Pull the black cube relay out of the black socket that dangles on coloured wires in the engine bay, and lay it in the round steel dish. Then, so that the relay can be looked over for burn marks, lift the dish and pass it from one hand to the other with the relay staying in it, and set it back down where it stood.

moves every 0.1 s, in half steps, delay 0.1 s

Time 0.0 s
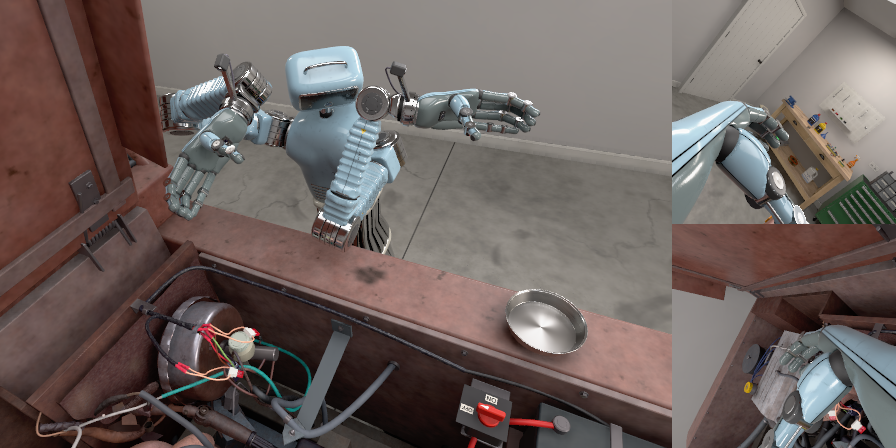C543 R437597382547506412419542460108t516523626i525655627m507655627r489656622l472656603e393610474 L567595409543512411410496456108t516477626i525345627m507345627r489344622l472344603e487657414

hold
Ri499500500m500498500
Ri497500500m499478502r500488503l500497502
Ri494500500m498444492r499453501l502470515
Ri493500500m500429471r500422477l507429508
Rm502443455r502428450l509415472
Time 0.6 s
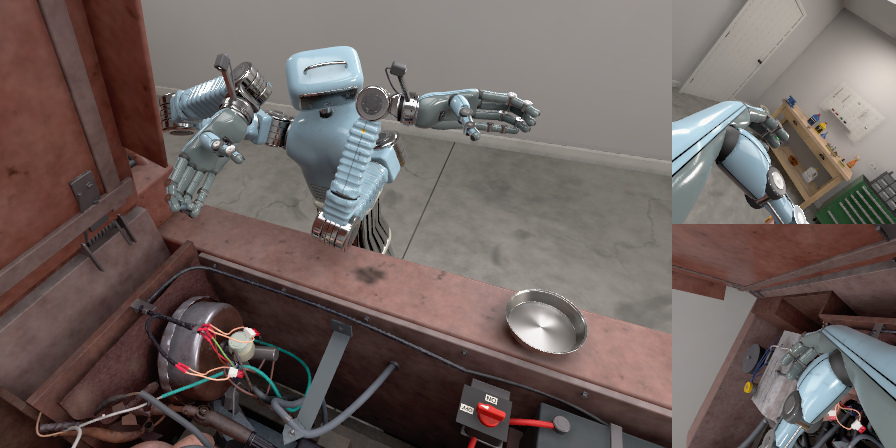C543 R437597382547506412419542460101t516523626i521655627m505626628r488636626l473646610e393610474 L567595409543512411410497456108t516477626i525345627m507345627r489344622l472344603e487657414

Rr502461454l504444448
Ri499500500r501489479l502480460
Rm500498495r501499496l500498481
Rr500499497l501500493
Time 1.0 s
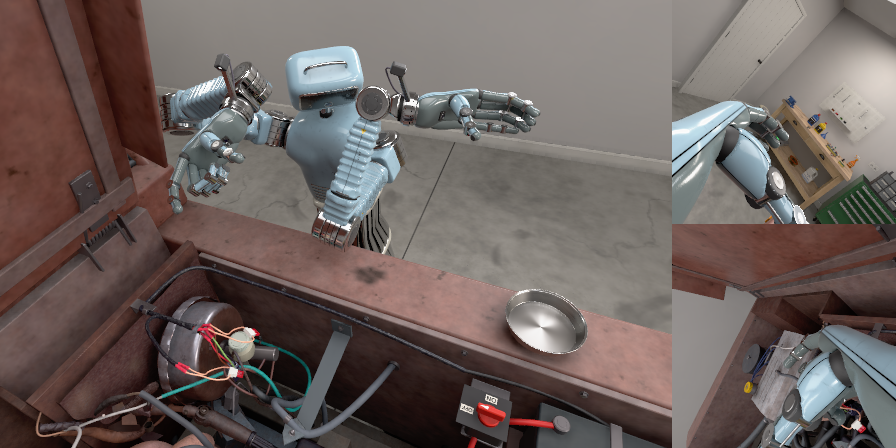C543 R437597382547506412419542460073t516523627i517655627m507569584r490564576l479561571e393610474 L567595409543512411410497456108t516477626i525345627m507345627r489344622l472344603e487657414

Rr500499497
Rr500499497l501500498
Rr500500498 Li499500500m500503501
Rr500500498 Li497500500m499528501r499514504l500504503
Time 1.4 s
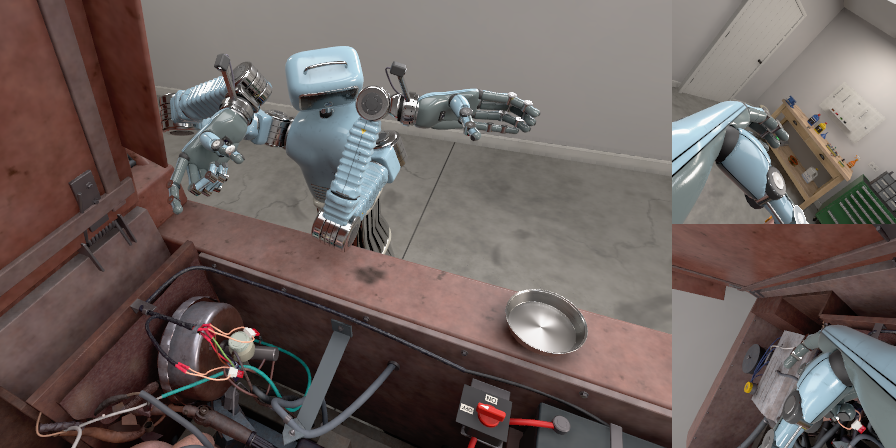C543 R437597382547506412419542460073t516523626i516655627m507569582r490563574l479561564e393610474 L567595409543512411410497456108t516477626i525345627m507345627r489344622l472344603e487657414

Li494500500m499561489r499553499l502530515
Li493500500m500571467r501581473l507575505
Lm501550460r501569450l508585470
Lr502534460l505555445
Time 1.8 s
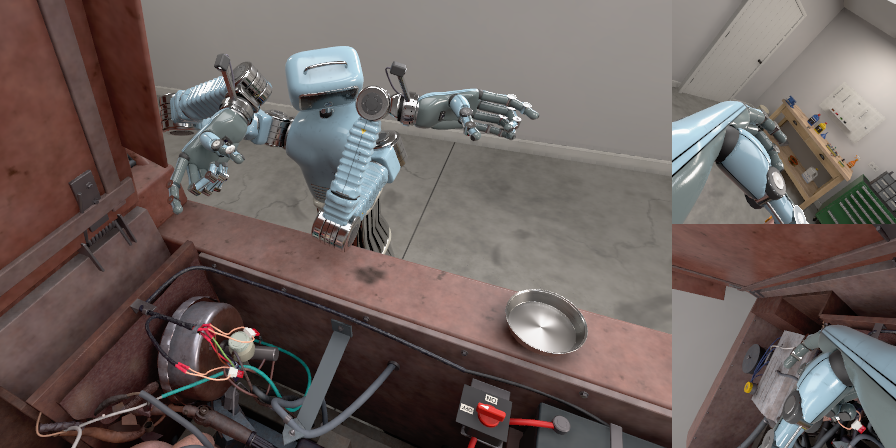C543 R437597382547506412419542460073t516523626i516655627m507569582r490563572l479561563e393610474 L567595409543512411410496456085t516477626i519345627m505407614r488402618l475384619e487657414

Li499500500r501509477l501516460
Lt500501500m500503492l501501486
Lm500502494r501501495l502500497
Lt500500499l501500497
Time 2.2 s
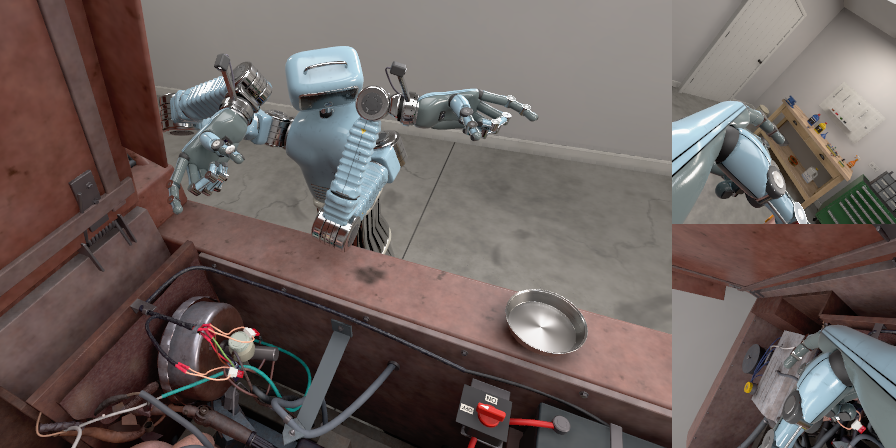C543 R437597382547506412419542460073t516523626i516655627m507569582r490563572l479561563e393610474 L567595409543512411410496456074t516477627i516345627m507429585r490436575l479439567e487657414

Lt500499500l501500497
R502492502 L502494502l501500498e493492507
R503476505e504484503 L503480505e483476517
R502460509e507470507 L502462509498500500500e479460527
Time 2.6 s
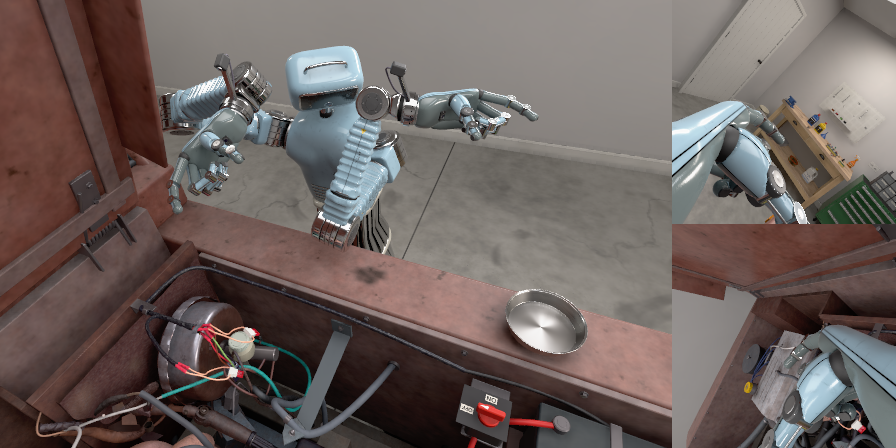C543 R437596382546506412419542460073t516523626i516655627m507569582r490563572l479561563e394609474 L568594409543512411410497456073t516477627i516345627m507431581r491437572l479440564e486657414

R503448507498500502500e508462510 L501452506e480450529
R502446502e511460508 L502448502e485446528
R500454500e509460508 L500454500e489452524
R500458500e506460509 L500458500e492458523
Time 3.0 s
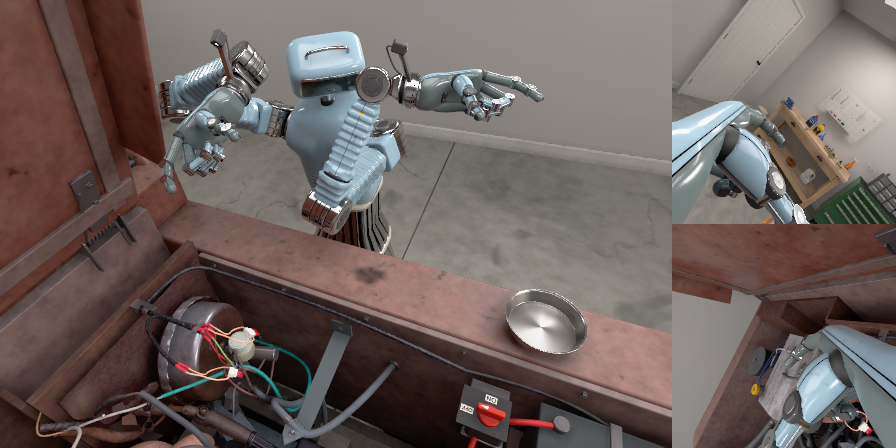C543 R438585383546506412418541460073t516523626i516655627m507569582r490563572l479561563e396602476 L568584410543511411410496456073t516477627i516345627m507431581r491437572l480440563e482646420

R498460500e506462509 L500460502e492460521
R500464500e507464507 L498462500e492462521
R500468500e505466507 L498464498e492464521
R498466498500500498500e505466507 L498464498e492462523
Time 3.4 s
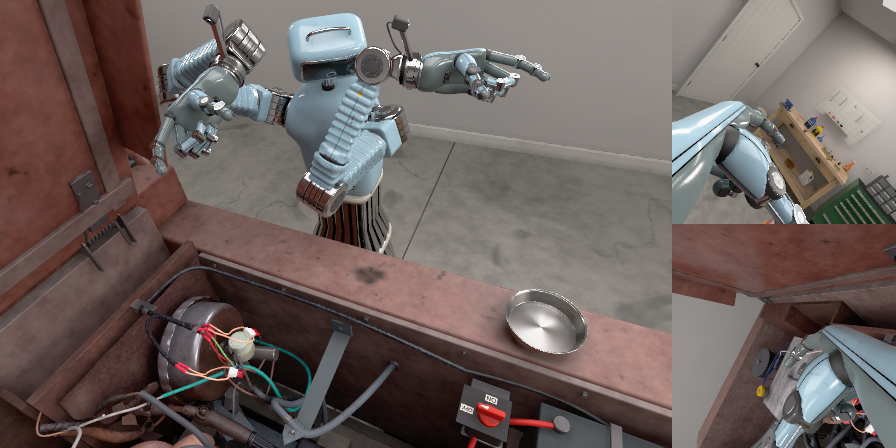C543 R438577383547506412418541460073t516523626i516655627m507569582r490563572l479561563e397593478 L568575410543512411410496456073t516477627i516345627m507431581r491437572l480440563e480637424

R498474498e503468505 L498472498e489468524
R498488498502500500500e500480502 L499486496502500500500e488482522
R498500498 Le492494511
R498502498
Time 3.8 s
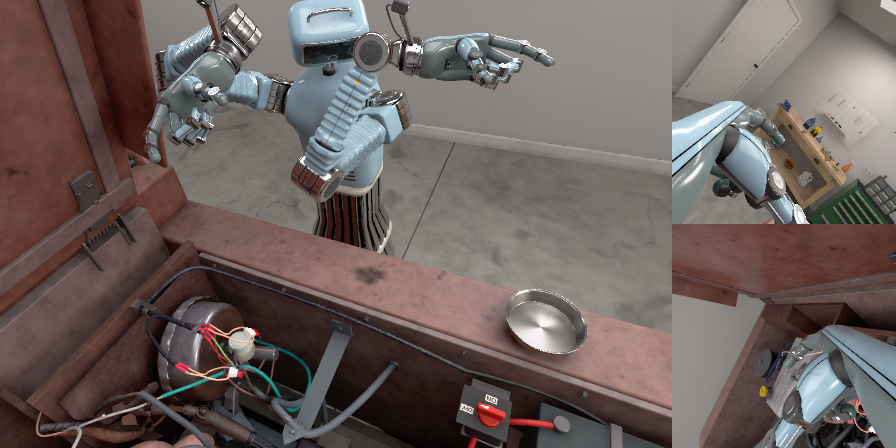C543 R437571382547506412419542460073t516523626i516655627m507569582r490563572l479561563e398587479 L568570409543512411410497456073t516477627i516345627m507431581r491437572l480440563e478631430

L500500500
hold
hold
Re500514490 L500498502
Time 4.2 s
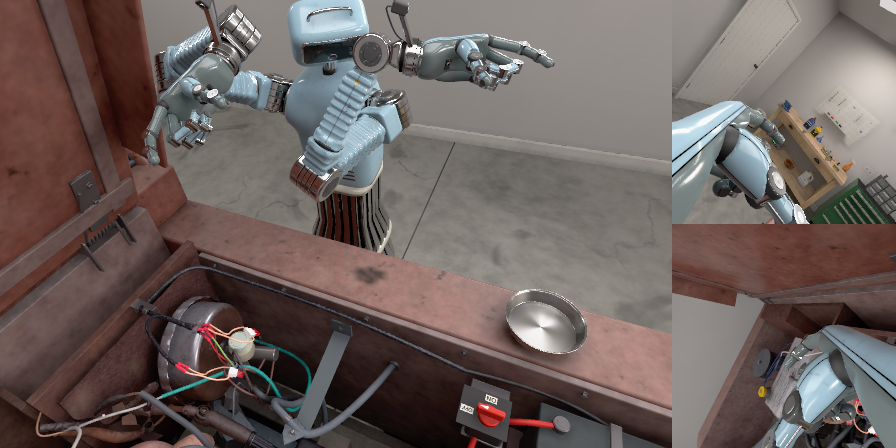C543 R437572382547506412419542460073t516523626i516655627m507569582r490563572l479561563e398587479 L567570409543512411410497456073t516477627i516345627m507431581r491437572l480440563e478631430

Re503536474
Re509550463
Re516554458
Re522554457
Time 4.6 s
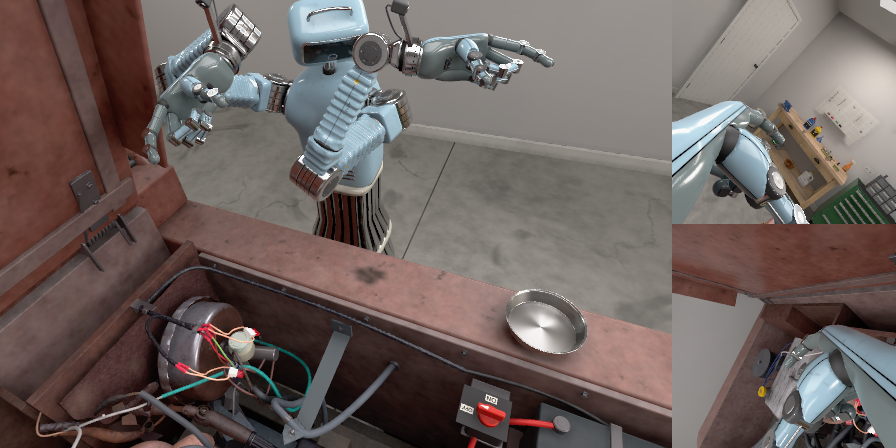C543 R437572382547507412419542460073t516523626i516655627m507569582r490563572l479561563e399594474 L567570409543512411410497456073t516477627i516345627m507431581r491437572l480440563e478631430

Re523552462
Re527550464 Le500500500
Re521536475
hold
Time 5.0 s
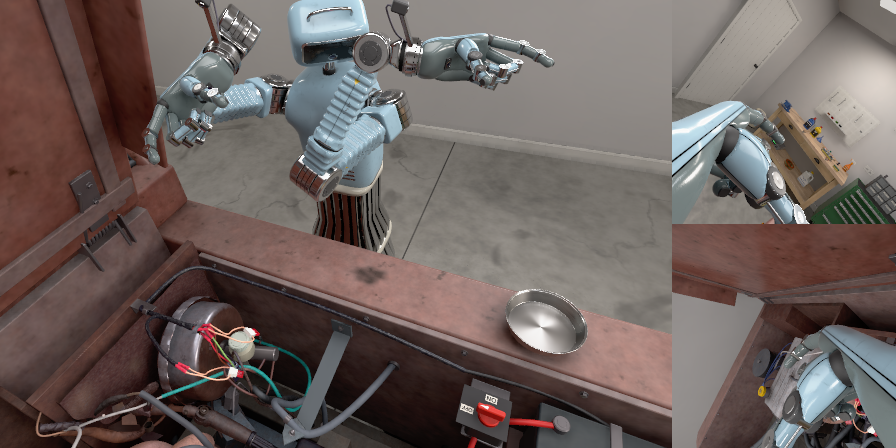C543 R437572382547507412419542460073t516523626i516655627m507569582r490563572l479561563e404605466 L567570409543512411410497456073t516477627i516345627m507431581r491437572l480440563e478631430

hold
hold
hold
Rt500505500i500494500 L502490480493502495500t500494500i500506500e527514485
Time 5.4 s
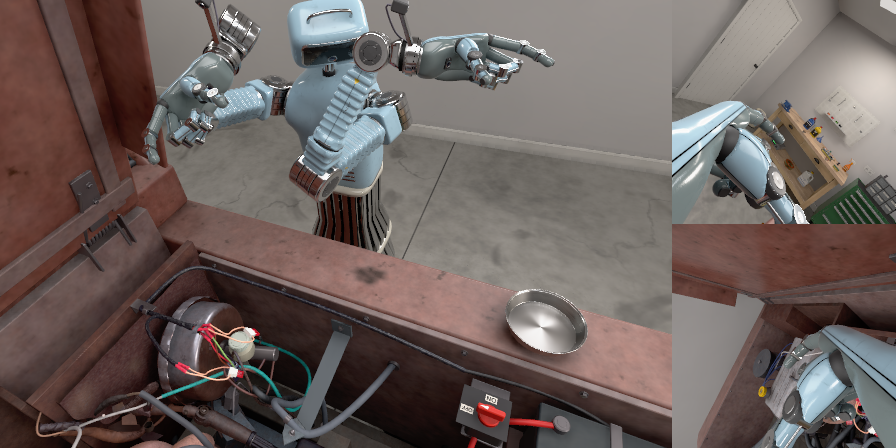C543 R437571382547506412419542460073t516523626i516655627m507569582r490563572l479561563e405607464 L567570409543512411410497456073t516477627i516345627m507431581r491437572l480440563e478631429

Rt500509502i500488500 L504476456488506490500t500491502i500512500e555530466
Rt500510501i500488500 L507466432483510483500t500490501i500512500e575538457
Rt500510500i500488500 L507462416480512478500t500491500i500512500e568538464
Rt500512500i500488500 L505462407478514476500t500488499i500512500e553534477
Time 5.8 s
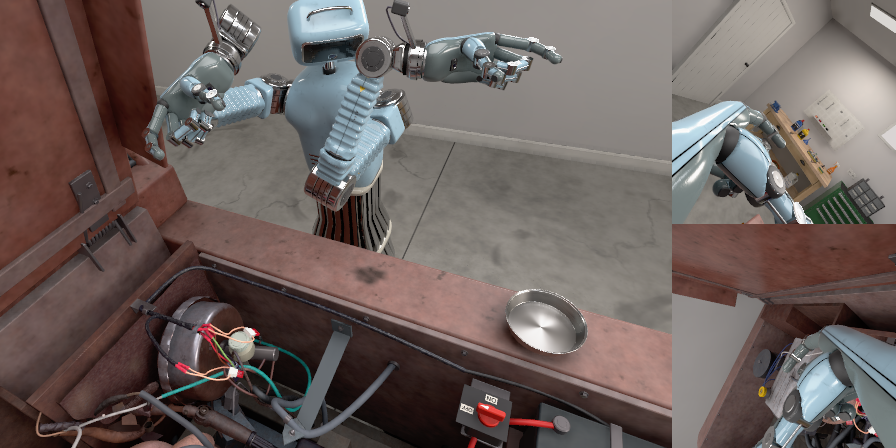C543 R437572382547506412419542460059t516531628i516644627m507569582r490563572l479561563e405606465 L568565400540502409409500460059t516469628i516356627m507431581r491437572l480440563e488636423

Ri500488500 L503464405476514475500t500491500i500512500
Ri500488500 L503470405478516474500t500495500i500512500
Rt500505498i500495500 L502478401481518472500t500497498i500505500
Rt500507500i500495500 L500486400483520472500t500496498i500505500
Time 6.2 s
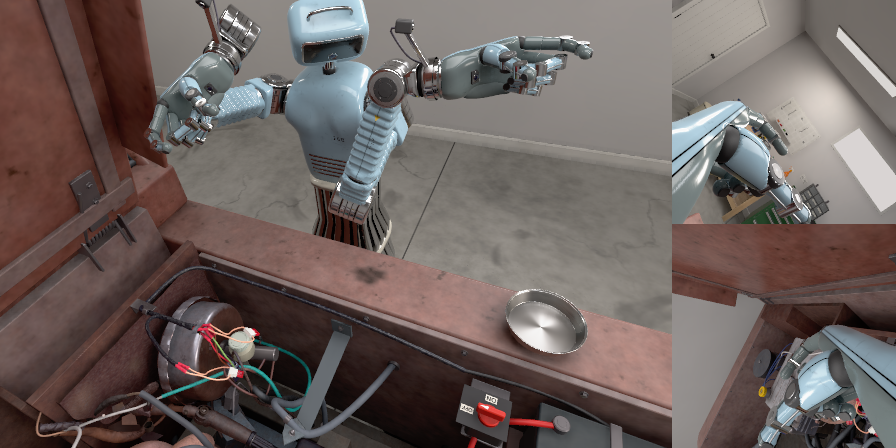C543 R437571382547506412419542460041t516542628i516628627m507569582r490563572l479561563e405606465 L569556379530481406406511468042t516460629i516372627m507431581r491437572l480440563e499643419

Rt500512500i500496500 L498494400485520473500t500491500i500504500
Rt500501500i500498500l501500500 L496504402487522471500t500488500
Rt500501500i500496500m500499497r500500497l501500497 L492512401489524472500t500499500i500503500m500501499r500500499l500500499
Rt500505500i500499500m500499500r500500499l501500500 L489522404491524472500t500499500i500504500m501501496r500500496l501500497
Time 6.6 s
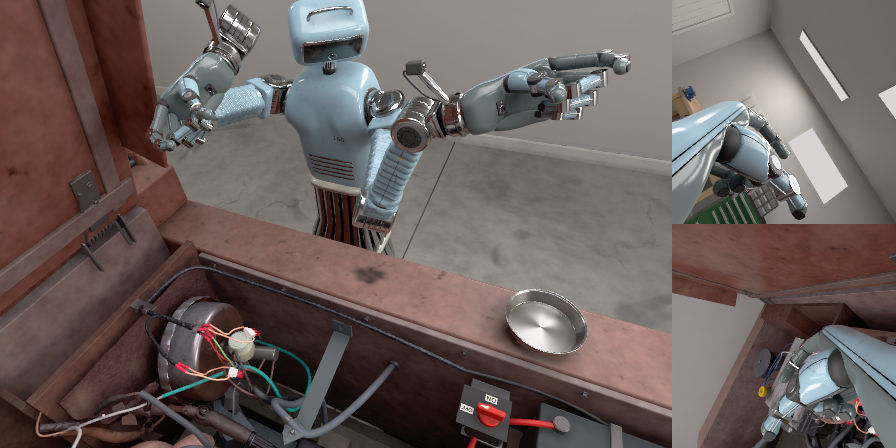C543 R437572382547506412419542460030t517550628i516623627m507569582r490563572l479561563e405606465 L567554357510466407406528479030t516450628i516377627m507430582r491437572l480440563e511650417

Rt500505500 L487530408495524473500t500499500i500501500m500501500r499500500l501500500e569532503
Rt499505500 L484540414499524471500t499496500i500501500m500501498r499500499l501500499
Rt499500500i500499500 L481548417501526472500t499496500i500498500m500500501r500500502l500500501
Rt499501500i500497500m500499497r500500497l500500498 L474556422503526474500t499499500i500500501r500500501
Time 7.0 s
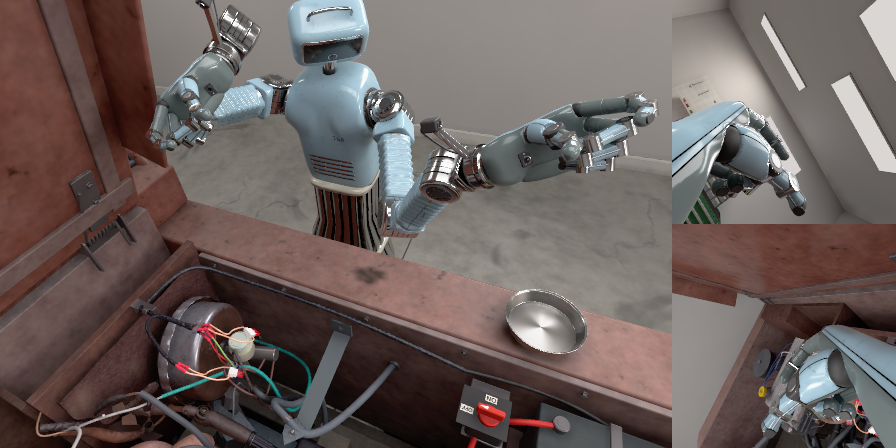C543 R437572382547506412419542460026t517553628i516622627m507569582r491563572l480561562e405606465 L564560336487463408412546494027t517448628i516380627m507431581r490437571l479440562e525656418

Ri500499500m501500500r500500499l501500500 L471562427507526475500t500497500i500498500l501500501
Rt500502500i500498500m501499497r500500498l501500498 L467568435509526475500i500499500e507514505
Rt500503500i500502500m500500501r500500501l501500502 L466574441511526476500e465502500
L455580445514528478500e475504502
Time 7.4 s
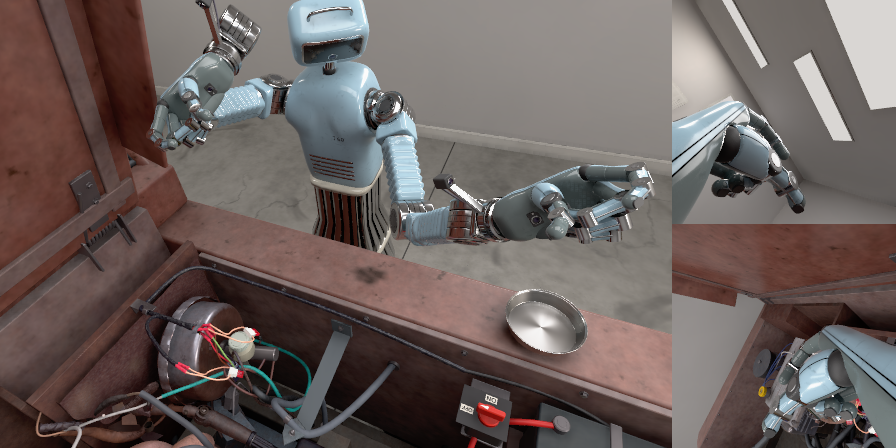C543 R437572382547506412419542460025t517553628i516620627m507569581r491563571l480561561e405606465 L557574321463471412423562512025t517446628i516378627m507430581r491437571l479440563e531660419

L452578454514528480500e511514506
L457582459518526481500
R502502500 L456584465518524481500
R504522501504498503500e486500508 L450584472519526483500
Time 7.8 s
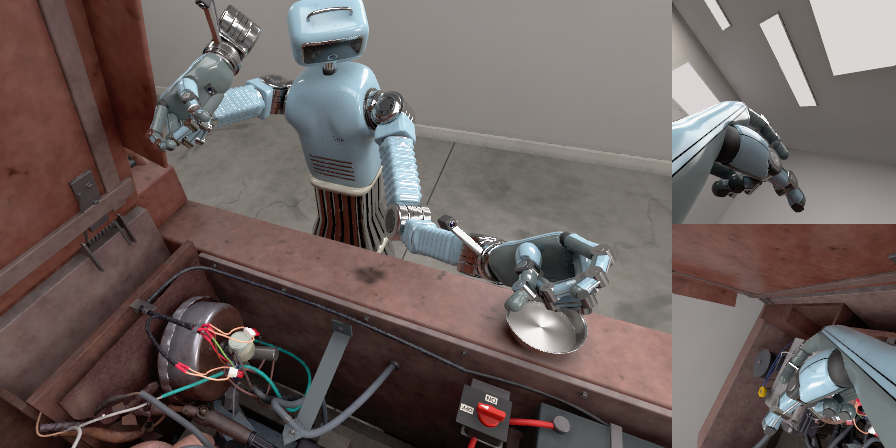C543 R437572382547506412419542460024t517555628i516622627m507570582r491563572l480561563e405606465 L546592311442488419438571534025t517445628i516378627m507430581r491437571l479440563e530663420

R504548503508494503500e470500519 L447582480519526485500
R506566503509492506500e461506523 L446582486521526486500
R506578503513490506500e463506524 L443580491521526486500
R508582501515490507500 L442580495523526488500
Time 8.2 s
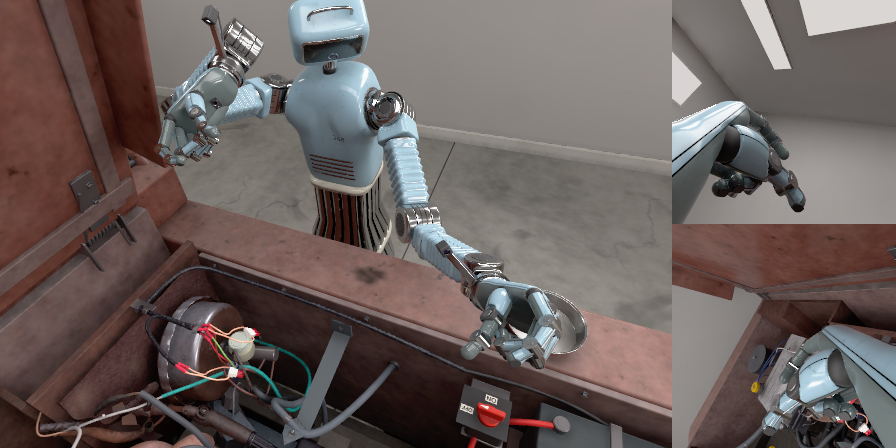C543 R438581382549511414419541459024t517555628i516622627m507570582r491563572l480561563e400607468 L534611306427506432455571554025t517445628i516378627m507430581r491437571l479440563e537667423

R508580501513490506500 L439576499523526488500
R508580501513490508500 L436576504522526490500
R508580501515490509500 L433574508524526490500
R508580501515490507500 L433572512524526490500
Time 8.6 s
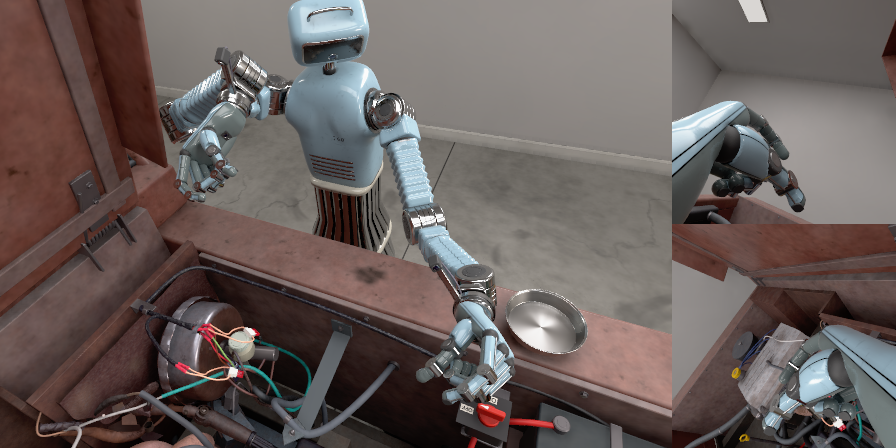C543 R440600382554522419419541457024t517555628i516622627m507569582r491563572l480561563e395613470 L520629307417523450473563573025t517445628i516378627m507430581r491437571l479440563e540670425

R508580501513490506500 L432568516524526492500
R508580501513490506500 L429568519525526495500
R508580499513490508500 L429566523525524495500
R510580500513490508500 L428564527526524493500
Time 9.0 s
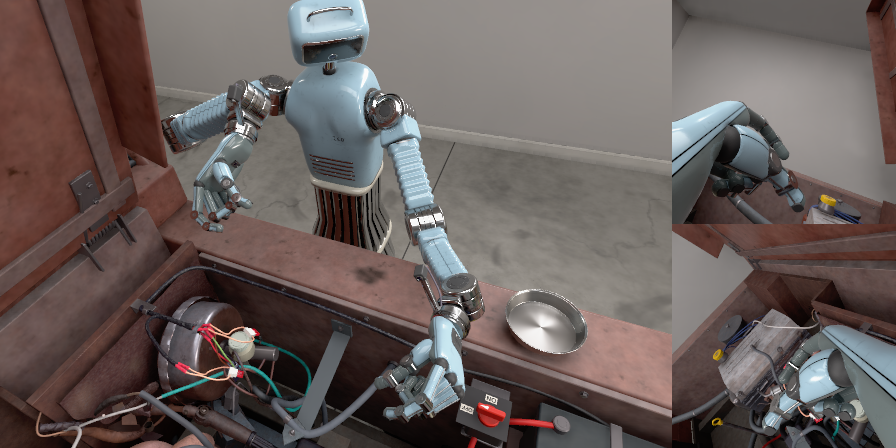C543 R442618382559533426420541456024t517555628i516622627m507569582r491563572l480561563e392620471 L505646311410535472492549587025t517445628i516378627m507430581r491437571l479440563e541672427

R510582500513490506500 L425562529528524493500
R508582501513490506500 L425560531527524495500
R508580501513490506500 L423560530527524495500
R504580499513490506500e500538502 L423558532528522493500
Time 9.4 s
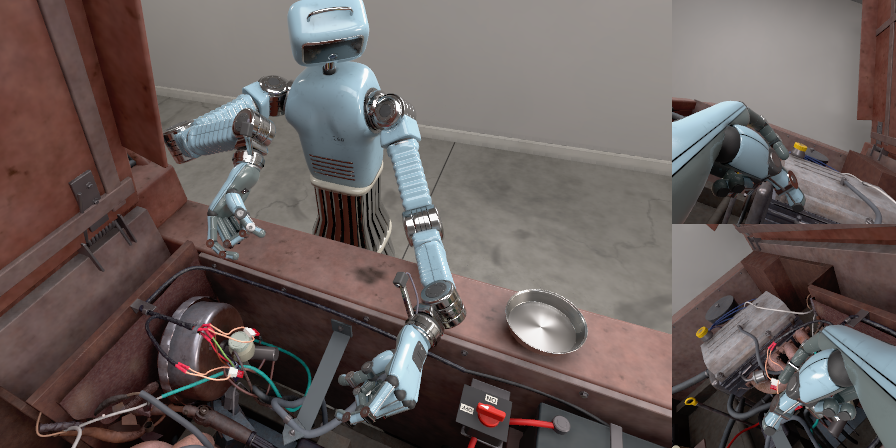C543 R445636383562543434422541453024t517555628i516622627m507569582r491563572l480561563e391628471 L488661318409542496510530595025t517445628i516378627m507430581r491437571l479440563e540673427

R499582496513492506500 L422556534528520493500
R492582490509494506500 L422558536528520491500
R486578487507494505500 L424556537526520491500
R478578486508494503500 L431552534526518491500
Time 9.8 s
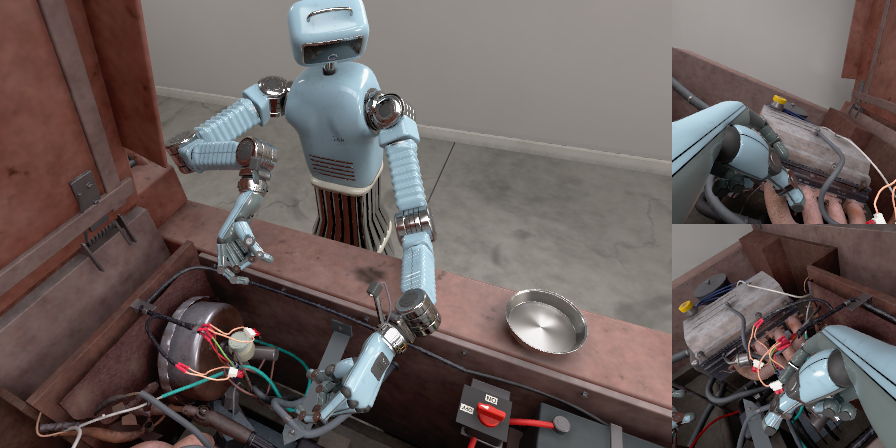C543 R445655382563552442422541452024t517555628i516622627m507569582r491563572l480561563e391636472 L471674326413544520526508596025t517445628i516378627m507430581r491437571l479440563e535672426

R473576483506496503500 L437546531524514490500
R466572477 L442546528522512490500
R462570477 L442546528522512490500
R460568476500500500500 L442546528521512488500
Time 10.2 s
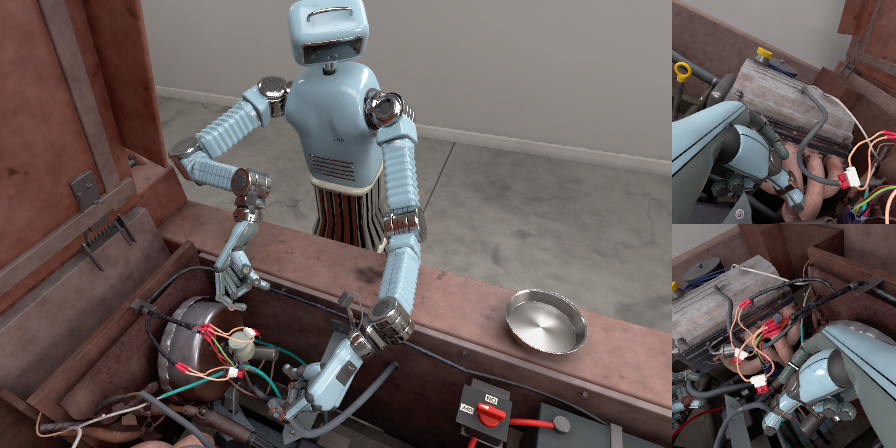C543 R439672378564556447423541451024t517555628i516622627m507569582r491563572l480561563e389643475 L457685334419545538537488592025t517445628i516378627m507430581r491437571l479440563e528669423

R460566476 L446544527521512486500
R467552480500500500500 L458538521516508489500
R476538485 L469528515512506492500
R489520492 L484514509507504495500
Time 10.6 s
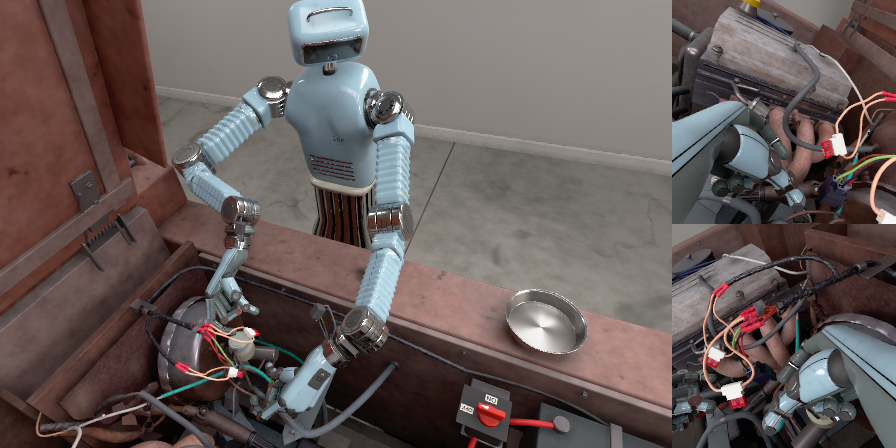C543 R431686372564556447423542451024t517555628i516622627m507569582r491563572l480561563e389649477 L446695340426544551542471586025t517445628i516378627m507430581r491437571l479440563e519662421

hold
hold
L500498500
hold
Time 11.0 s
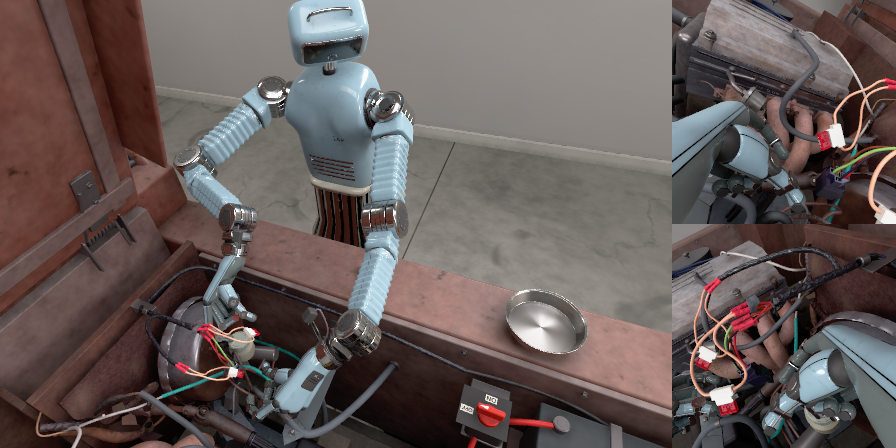C543 R429689371564556447423541451024t517555628i516622627m507569582r491563572l480561563e389650478 L444697341428544554543468584025t517445628i516378627m507430581r491437571l479440563e516659420

hold
R498498502
R498496502 L498498500
hold
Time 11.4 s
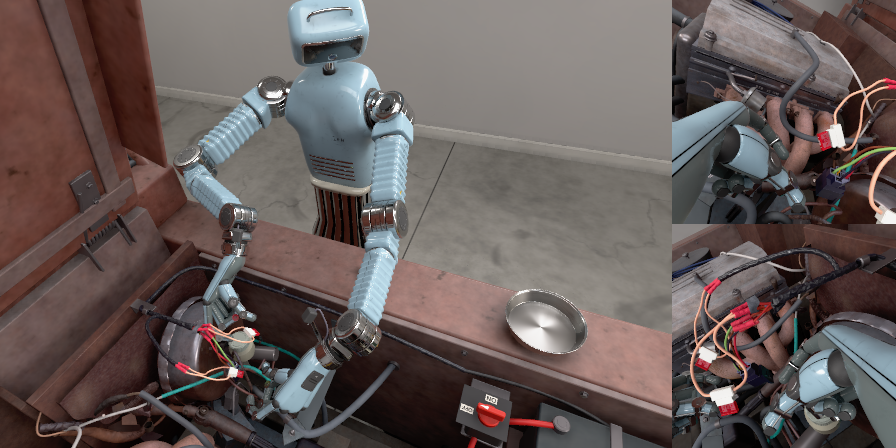C543 R429689371564556447423541451024t517555628i516622627m507569582r491563572l480561563e389650478 L444697341428544554543468584025t517445628i516378627m507430581r491437571l479440563e516659420

hold
hold
R492506488494494499500
R482512476488488498500 L500500502
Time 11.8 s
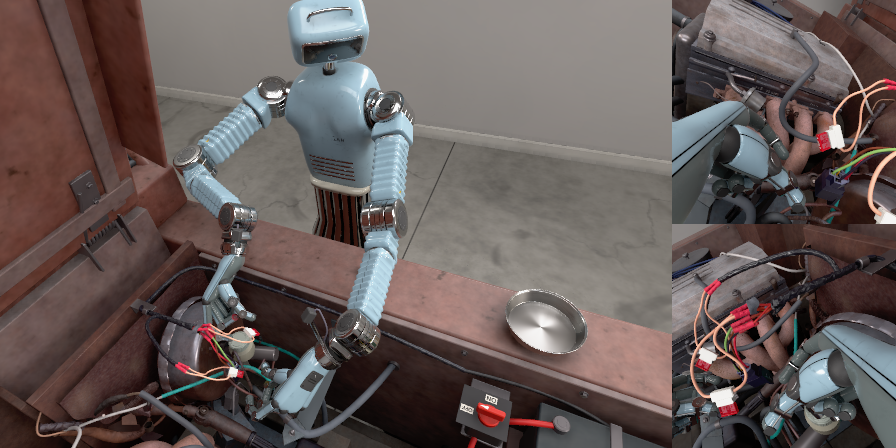C543 R429688371564555447424541450024t517555628i516622627m507569582r491563572l480561563e389650478 L444697341428544554543468584025t517445628i516378627m507430581r491437571l479440563e515659420

R472520464483484495500 L488504508500500498500
R468522455477480494500 L477506516500502498500
R464524453475480491500 L472508519
R468522453477480492500 L474508520502504498500
